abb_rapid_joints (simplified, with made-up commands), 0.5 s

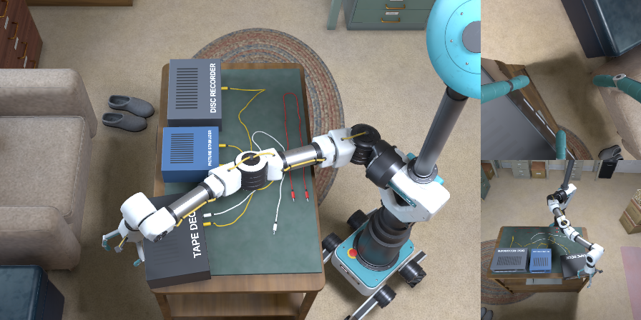R joints 107 27 -75 31 68 -90 98, 855 -470 111, 21 -14 -97, -12 -99 12, 100, tips 0 -57 199, 49 29 199, -49 28 199. Torso joints 195. Base. Camera 1025 227 1785, -34 -37 -86, -76 65 2
MoveAbsJ [106.7,26.6,-75.4,30.5,68.4,-90.1,98.4], v10, fine, tool0;
g_MoveTo 100.4;
Set_thumb [0.0,-56.6,199.4];
Set_index [49.4,28.6,199.5];
Set_middle [-48.7,28.0,199.4];
Set_torso [195.3];
Set_base [0.0,0.0,0.0];

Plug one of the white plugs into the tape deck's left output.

MoveAbsJ [102.1,34.9,-73.6,48.8,67.8,-92.1,107.8], v150, fine, tool0;
g_MoveTo 100.8;
Set_thumb [0.0,-57.1,199.7];
Set_index [49.1,28.4,199.5];
Set_middle [-48.2,28.5,199.4];
